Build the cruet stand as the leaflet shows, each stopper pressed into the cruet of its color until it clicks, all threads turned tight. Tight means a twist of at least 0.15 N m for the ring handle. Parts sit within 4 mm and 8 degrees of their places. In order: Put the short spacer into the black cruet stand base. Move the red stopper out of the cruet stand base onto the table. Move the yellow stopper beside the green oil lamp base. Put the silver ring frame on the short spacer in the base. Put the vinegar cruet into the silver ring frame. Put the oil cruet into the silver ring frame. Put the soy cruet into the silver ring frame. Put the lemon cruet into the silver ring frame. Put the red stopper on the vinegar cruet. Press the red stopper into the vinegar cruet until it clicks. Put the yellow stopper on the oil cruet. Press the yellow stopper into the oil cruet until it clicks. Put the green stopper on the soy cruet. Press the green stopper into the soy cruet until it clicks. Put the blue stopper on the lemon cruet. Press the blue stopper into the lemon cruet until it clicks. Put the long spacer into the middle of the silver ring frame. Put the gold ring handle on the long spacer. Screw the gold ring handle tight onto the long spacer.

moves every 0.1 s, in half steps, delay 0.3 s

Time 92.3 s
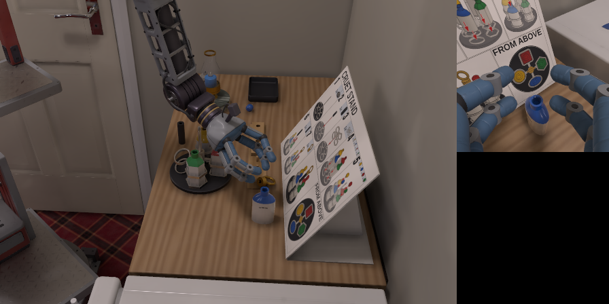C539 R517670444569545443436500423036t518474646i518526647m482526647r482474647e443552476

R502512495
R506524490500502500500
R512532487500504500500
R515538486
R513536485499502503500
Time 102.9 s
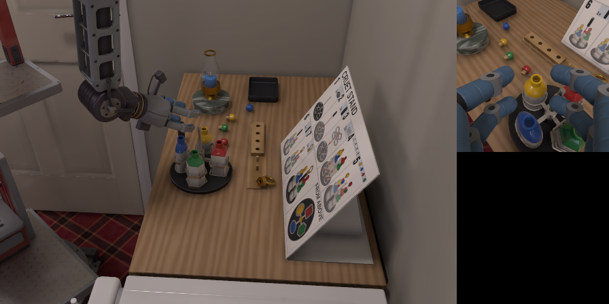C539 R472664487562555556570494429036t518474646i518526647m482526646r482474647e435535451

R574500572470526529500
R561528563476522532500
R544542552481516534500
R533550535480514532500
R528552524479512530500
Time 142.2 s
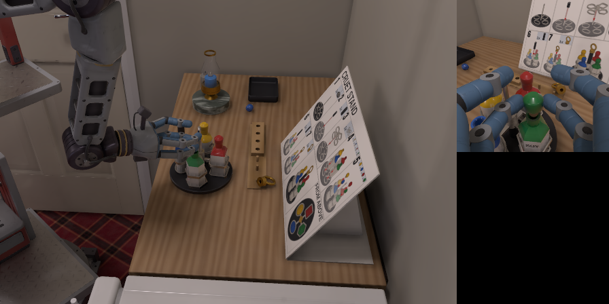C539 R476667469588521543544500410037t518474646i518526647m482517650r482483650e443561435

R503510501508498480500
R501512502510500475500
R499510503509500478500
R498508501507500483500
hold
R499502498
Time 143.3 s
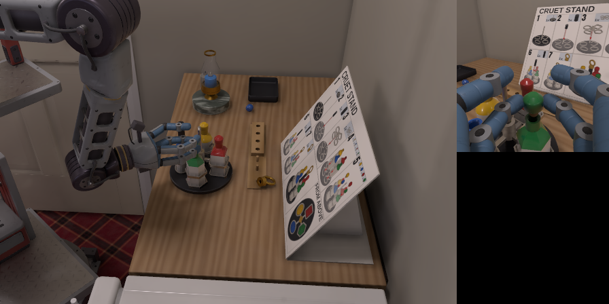C539 R476669469590501544545499410037t518474646i518526647m482517650r482483650e445577433

R499506503
R500506500
hold
R500504500
hold
R500504500
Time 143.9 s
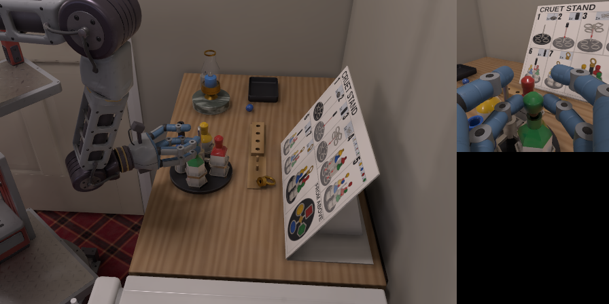C539 R476670469590501545545499410037t518474646i518526647m482517650r482483650e446579433

R502504499
R500508500
R500510500
R500512500
R500512500501500502500
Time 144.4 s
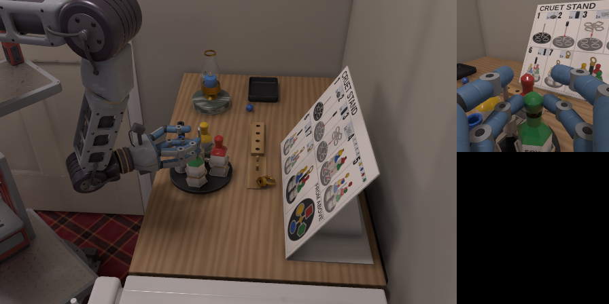C539 R476671469590501545545499410037t518474646i518526647m482517650r482483650e446580433

R500512500
R500500500500500500500
hold
hold
hold
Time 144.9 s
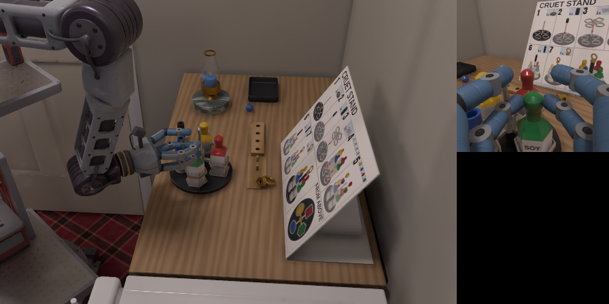C539 R476673469590501545545499410037t518474646i518526647m482517650r482483650e446582433

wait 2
Rm500487496r500513496
Rm500509500r500491500
Rm500514500r500486500
Rm500516499r500484499
Rm500508499r500493499
Rm500498498r500502498
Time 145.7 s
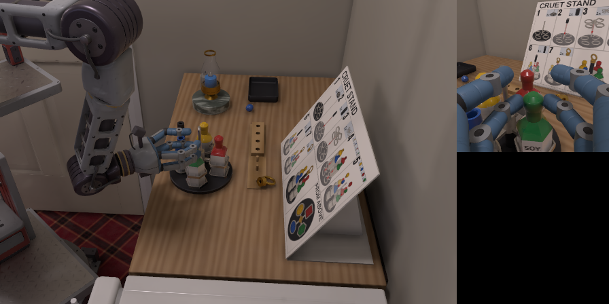C539 R476673469590501545545499410037t518474646i518526647m482520650r482481650e446582433

Rm500494498r500506498
Rm500494498r500505498
Rr500503498
Rm500499499
hold
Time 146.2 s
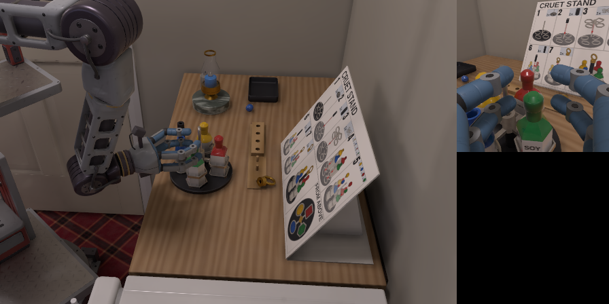C539 R476673469590501545545499410037t518474646i518526647m482527648r482474648e446582433

hold
R503488501t500503501i500496500m500495500r500504500
R504478503t500504500i500494500m500494500r500505500
R506470504t500505500r500505500
R506472504t500506500i500494500m500494500r500505500
R505480502t500505500i500494500m500494500r500505500
Rt500505500i500494500m500494500r500505500
Rt500505500i500494500m500494500r500505500
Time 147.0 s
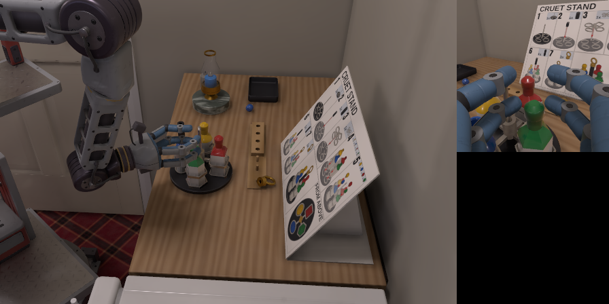C539 R477670470590501545545499410029t518477647i518522647m482520647r482480647e446578434

Rt500505500i500494500m500494500r500505500
Rt500505500i500494500m500494500r500505500
Rt500505500i500494500m500494500r500505500
Rt500505500i500494500m500494500r500505500
R500502500t500505500i500494500r500506500
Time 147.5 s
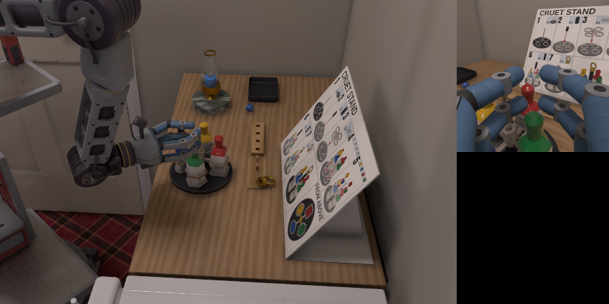C539 R478667470590501545545499410013t518485647i518514647m482512647r482487647e446575434

R500506500t500505500r500505500
R500510500t500503499i500496498m500495498r500504498
R500510500t500515492i500477487m500477486r500523487
R500510500t500525485i500464475m500463474r500536475
R500512500t500518490i500473484m500472483r500527484
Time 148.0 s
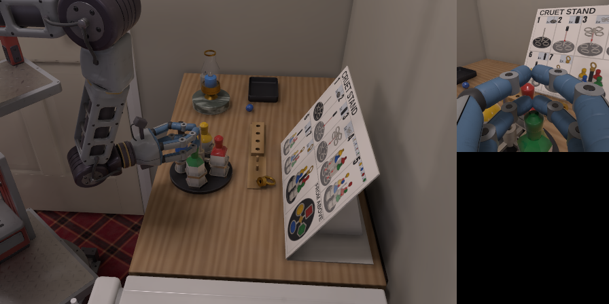C539 R478668470590501545545499410000t518492647i518506647m482506648r482492648e446576434

R500514500t500510495i500483492m500483491r500517492
R498516501t500503498i500494497m500493496r500506497
R498520501t500501499i500496498m500496498r500504498
R498522501t500501499i500497498r500504498
R500500500500500500500m500496498r500504498
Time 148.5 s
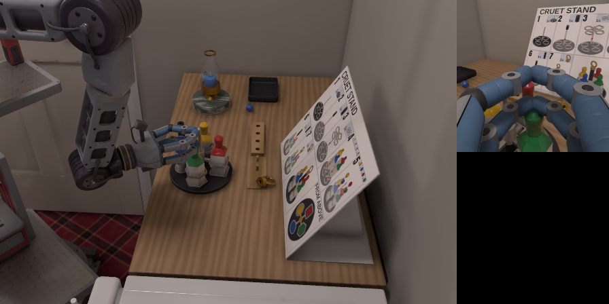C539 R478669470590500545545499411000t518494646i518504646m482504647r482494646e446578434

R500500500499500503500
Rr500504498
Rm500496498
hold
Rm500497498
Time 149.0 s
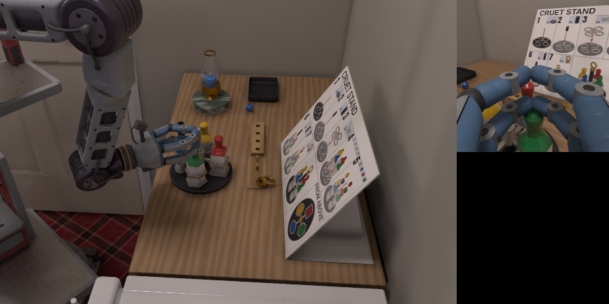C539 R478669470590499545545499410000t518492646i518505646m482505647r482493646e446578434

R498502501r500504498
R498494501497500504500t500498499i500501499m500501499r500499499
R500484500495500503500t500489500i500512500m500513500r500488500
R504466504482500500500t500481501i500521501m500521501r500479501
R508452512468498498500t500483501i500521501m500521501r500480501
R512438523448492495500m500513500r500487500
R514434529434488493500i500506500r500495500
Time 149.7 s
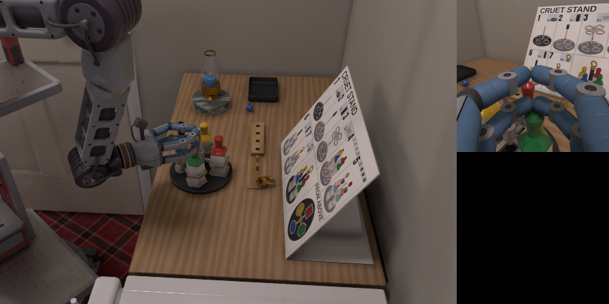C539 R478668470590502545545498411000t518491646i518506646m482507646r482492646e446575435

R519434538423484489500r500499500
R522438543419482487500t500501500
R524446548420478484500t500501500m500499500r500501500
R524452553421474481500
R527458558421472481500i500499500r500501500
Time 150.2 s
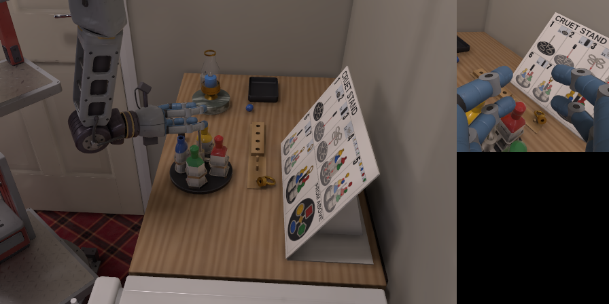C539 R481654476587518546549456425039t518472647i518527647m482527646r482472647e441549443

R530462563421470481500t500501500m500499500r500501500
R531468567423468480500r500501500
R533474571425466479500
R533480575426464481500
R535486579426462481500
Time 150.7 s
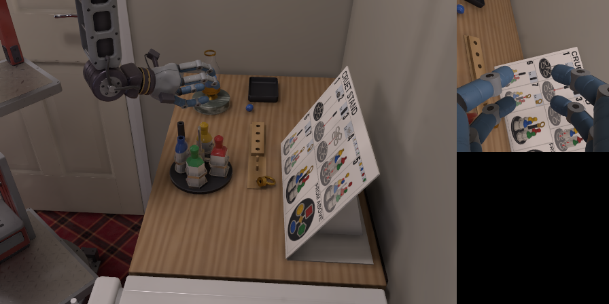C539 R487643490581537546548414484037t518473647i518527647m482527646r482473647e429525461

R538496580427460483500
R539506581428458485500
R539514581427456488500
R537522582428454489500
R537532582429452493500
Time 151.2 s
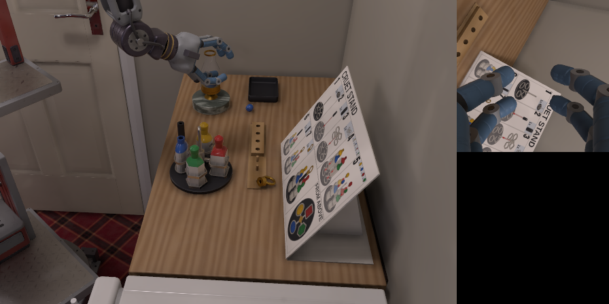C539 R495639509574552542526419553036t518474647i518526647m482526646r482474647e420516477

R536542580431452496500
R532548573439454504500
R529550566448458508500
R525550555458466514500
R520550548466474521500
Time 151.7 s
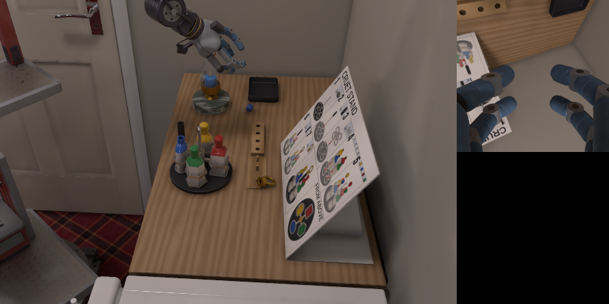C539 R504646529564570533489466593036t518474647i518526647m482526646r482474647e420520492

R521554541470476524500
R521562538467474523500
R521578538465460524500
R521588541466446526500
R517602538474436529500
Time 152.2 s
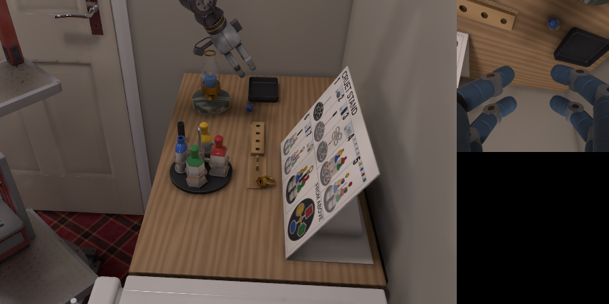C539 R509658542547585522466495594036t518474647i518526647m482526646r482474647e426533503

R513606536480430528500
R509600527487436524500
R505588520494446519500
R503562510499464512500
R502542504501480506500
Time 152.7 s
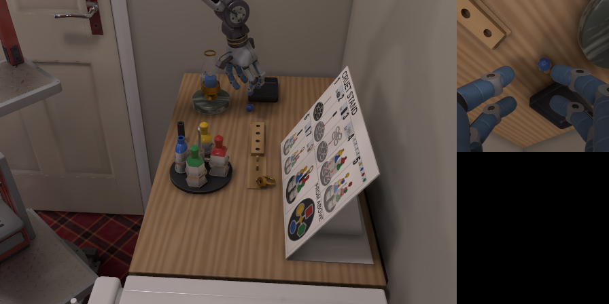C539 R513680552520597511429506570036t518474647i518526647m482526646r482474647e436563511

R501518502501492502500
R501508502
hold
R500500500
hold
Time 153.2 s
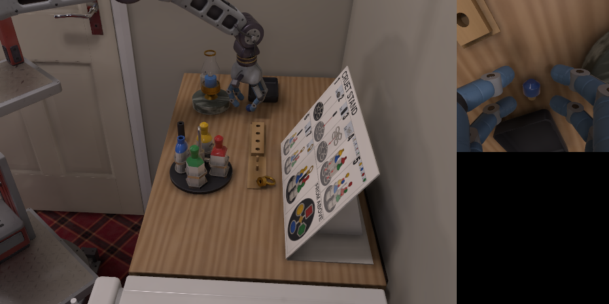C539 R513697555503599511409498541036t518474647i518526647m482526646r482474647e439585512

R500502500
R501504502501500497500
R501508502
R503510501501500497500
R504512500
R503510501
